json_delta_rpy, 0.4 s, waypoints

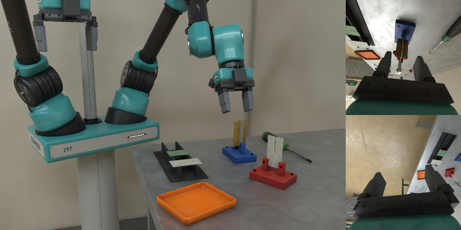R 562 -260 297, 0 0 -100, 0 100 0, 94. L 683 141 132, 36 -14 -92, 37 93 0, 54. Camera 1250 -475 303, -79 56 -23, 58 81 0

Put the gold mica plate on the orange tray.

{"right": {"position": {"x": 0.1, "y": 0.0, "z": 0.0}}, "left": {"position": {"x": 1.2, "y": 0.5, "z": -1.9}, "rotation": {"roll": -0.3, "pitch": -0.4, "yaw": 0.0}}}
